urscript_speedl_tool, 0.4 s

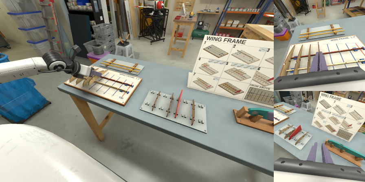R 408 254 163, 2 67 74, 100 -1 -3, 20. L -240 362 543, 30 67 68, 91 0 -41, 3. Base. Head 28 43. Camera 405, 0 68 73, 100 0 0

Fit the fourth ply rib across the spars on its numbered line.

speedl(in_tool([0.000, 0.000, 0.000, 0.00, 0.00, 0.00]), a=5) # right
rq_move(216) # right
speedl(in_tool([-0.019, -0.002, 0.019, -0.01, 0.01, -0.02]), a=5) # left
rq_move(254) # left
set_base([0.000, 0.000, 0.000])
set_head([0.00, 0.00])
